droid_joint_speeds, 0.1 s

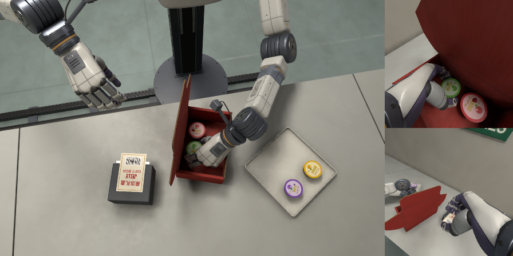R joints 90 73 -62 113 94 -67 39, 521 -257 305, 6 39 -92, 98 17 14, 32, tips 15 23 124, 21 71 125, 4 70 125, -13 71 121, -27 73 109. L joints 55 4 -43 63 68 -70 -2, 615 -87 24, -34 -33 -88, -69 72 -1, 48, tips 15 -15 124, 24 -78 125, 6 -77 125, -10 -42 56, -22 -42 51. Torso joints 660. Base. Camera 873 -140 883, -36 6 -93, 18 98 -1

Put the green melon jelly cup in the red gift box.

[0.00, 0.00, 0.00, 0.00, 0.00, 0.00, 0.00, 0.66, 0.000, 0.000, 0.000, 0.000, 0.000, 0.000, 0.000, 0.000, 0.000, 0.000, 0.000, 0.000, 0.000, 0.000, 0.000, 0.00, 0.00, 0.00, 0.00, 0.00, 0.00, 0.00, 0.39, 0.000, 0.032, 0.000, 0.001, -0.038, 0.000, 0.000, -0.037, 0.000, 0.000, 0.000, 0.000, 0.000, 0.000, 0.000, 0.000, 0.000, 0.000, 0.00]
